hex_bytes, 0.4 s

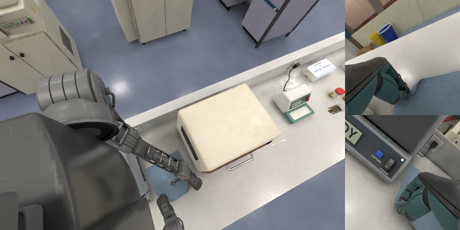R -57 1011 -168, 0 100 1, -51 -1 86, 0, tips 15 44 122, 21 56 124, 4 53 124, -13 52 122. L 125 1010 -66, 0 100 -1, -81 1 59, 0, tips 14 -38 125, 23 -47 125, 4 -48 126, -12 -47 122. Base. Camera 1025, 0 93 36, 100 0 0

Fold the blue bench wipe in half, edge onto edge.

7F280A750800800800FFB800800800800800800800800800800800800802817765800800800FFF800800800800800800800800800800800800800800800
